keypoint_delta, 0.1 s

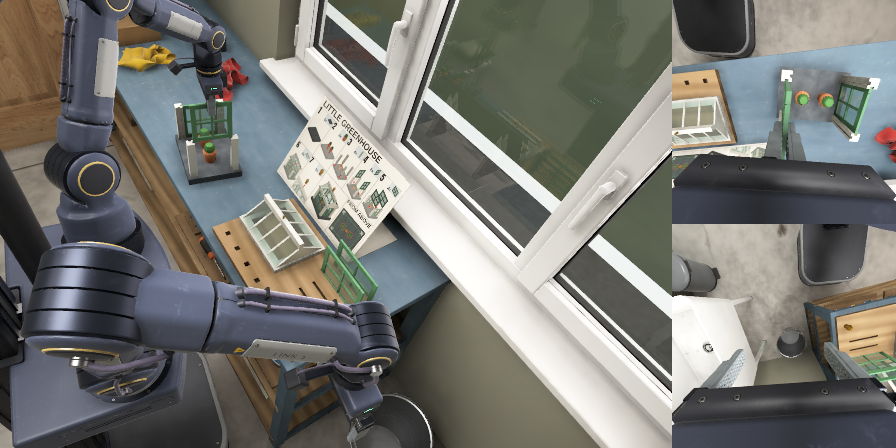R 122 739 260, 0 100 0, -42 0 91, 110. L -223 822 1070, 0 100 0, -39 0 92, 5. Base. Camera 1845, 12 76 64, 99 -16 0

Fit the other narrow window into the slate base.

R500500500 L500505500502499495498499505 B500500500
